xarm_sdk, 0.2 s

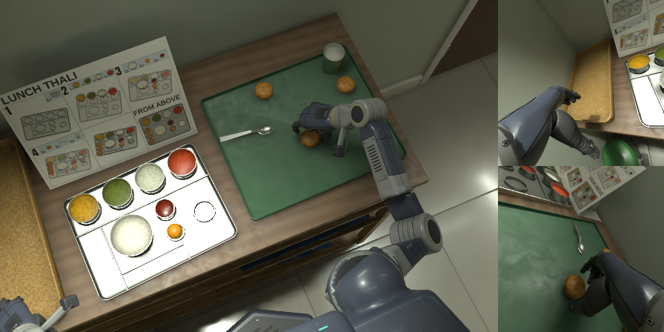R 455 -473 35, 0 0 -100, 90 44 0, 40, tips 15 9 124, 15 84 125, 6 43 74, -10 40 66, -22 38 59. L 469 308 200, 0 0 -100, -97 -24 0, 96, tips 15 12 123, 21 -106 124, 4 -106 125, -13 -107 122, -28 -104 102. Base. Camera 121 19 1369, 26 -22 -94, -64 -77 0
right.set_servo_cartesian([455.1, -472.9, 35.0, -179.9, -0.2, 116.1])
right.set_gripper_position(356)
right.move_thumb(14.9, 8.7, 124.1)
right.move_index(15.0, 84.3, 125.3)
right.move_middle(6.2, 43.4, 74.2)
right.move_ring(-10.0, 40.0, 65.9)
right.move_little(-21.6, 38.5, 59.4)
left.set_servo_cartesian([469.4, 308.3, 199.8, -179.9, 0.1, -76.3])
left.set_gripper_position(850)
left.move_thumb(15.1, 12.0, 123.1)
left.move_index(21.1, -105.7, 124.2)
left.move_middle(4.0, -106.2, 125.3)
left.move_ring(-12.5, -106.9, 121.5)
left.move_little(-28.1, -104.4, 102.2)
base.move(0.0, 0.0, 0.0)

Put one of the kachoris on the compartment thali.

right.set_servo_cartesian([455.3, -472.7, 25.2, -179.9, -0.1, 116.2])
right.set_gripper_position(359)
right.move_thumb(15.0, 8.4, 124.0)
right.move_index(15.0, 84.5, 125.3)
right.move_middle(6.2, 43.5, 73.8)
right.move_ring(-10.1, 40.1, 65.4)
right.move_little(-21.3, 38.5, 59.5)
left.set_servo_cartesian([469.4, 308.4, 199.7, -180.0, 0.1, -76.3])
base.move(-0.2, -0.1, 0.0)
